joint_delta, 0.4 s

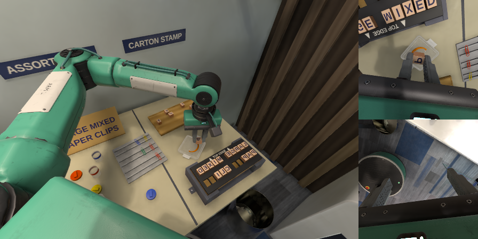R joints 30 124 -22 118 121 -87 12, 346 -531 308, 0 0 -100, 0 -100 0, 110. L joints 92 34 -93 118 91 -88 -71, 472 90 118, 0 1 -100, -41 91 1, 21. Torso joints 470. Base. Head 22 45. Camera 129 28 563, 65 26 -71, 37 -93 0

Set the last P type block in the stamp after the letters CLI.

R499501505498503496500500 L503409502566499505197479 T495 B500500500 E499500
